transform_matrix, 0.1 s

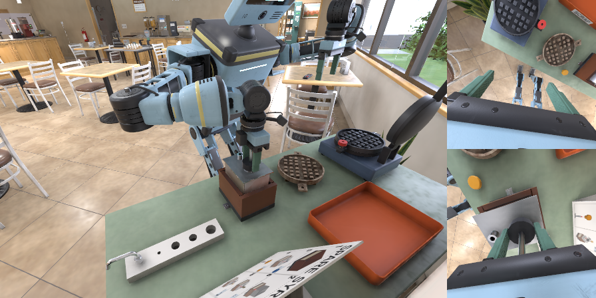R 430 -303 180, 0 0 -100, 94 -33 0, 51. L 399 166 358, 0 1 -100, 0 -100 -1, 110. Base. Camera 759 -692 555, -64 54 -54, 66 75 -3
right matrix: 0.332 0.943 0.000 0.430 0.943 -0.332 0.001 -0.303 0.000 0.000 -1.000 0.180; gripper: 0.051
left matrix: 1.000 0.000 0.001 0.399 0.000 -1.000 0.007 0.166 0.001 -0.007 -1.000 0.358; gripper: 0.110
base: 0.000 0.000 0.000

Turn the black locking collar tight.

right matrix: 0.334 0.943 0.000 0.430 0.943 -0.334 0.001 -0.303 0.001 0.000 -1.000 0.179; gripper: 0.041
